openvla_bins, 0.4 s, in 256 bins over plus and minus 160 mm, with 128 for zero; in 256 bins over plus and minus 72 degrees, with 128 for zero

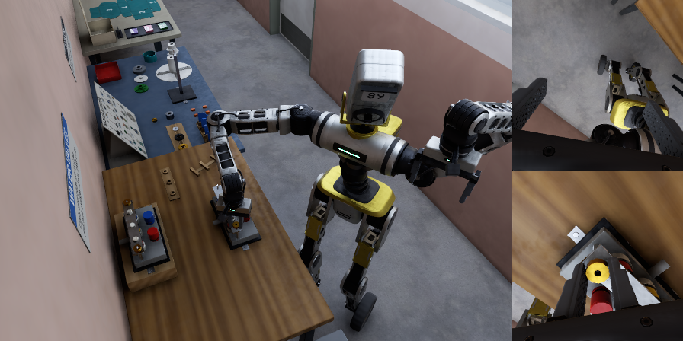R -71 191 1417, 3 71 70, -99 -10 13, 25. L 442 39 970, 2 72 70, -80 -40 44, 110. Base. Camera 2097, -3 -72 -70

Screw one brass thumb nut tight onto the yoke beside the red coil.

128 131 132 130 173 171 38 128 128 128 128 128 128 255 128 128 128
